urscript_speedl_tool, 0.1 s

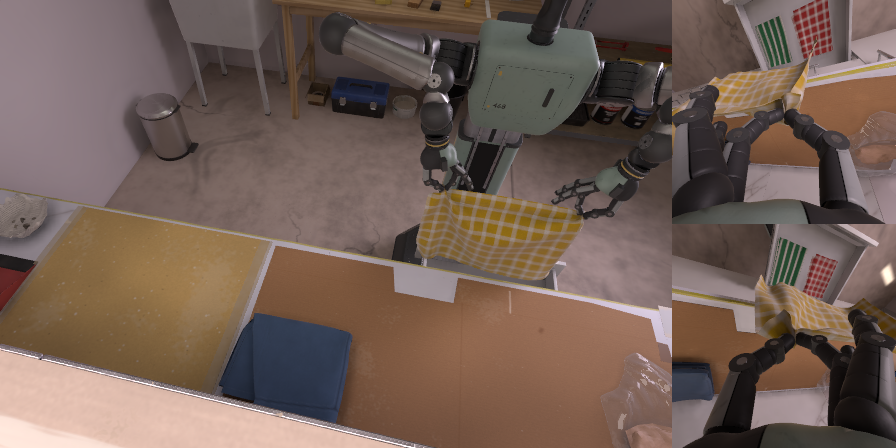R 291 857 784, 21 97 -13, 97 -19 16, 0, tips 0 3 142, 23 77 145, 0 20 145, -23 78 145. L 662 855 697, -25 97 -3, 81 19 -56, 0, tips 0 10 144, 23 -78 145, 0 -7 147, -23 -78 145. Base. Camera 1979, 0 79 61, 100 -1 0

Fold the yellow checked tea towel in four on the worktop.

speedl(in_tool([0.010, -0.028, 0.111, -0.03, 0.04, -0.01]), a=5) # right
rq_move(255) # right
set_thumb([0.000, 0.000, 0.000]) # right
set_index([0.000, 0.000, 0.000]) # right
set_middle([0.000, 0.000, 0.000]) # right
set_ring([0.000, 0.000, 0.000]) # right
speedl(in_tool([0.008, 0.027, 0.113, 0.03, 0.07, 0.00]), a=5) # left
rq_move(255) # left
set_thumb([0.000, 0.000, 0.000]) # left
set_index([0.000, 0.000, 0.000]) # left
set_middle([0.000, 0.000, 0.000]) # left
set_ring([0.000, 0.000, 0.000]) # left
set_base([0.000, 0.000, 0.00])
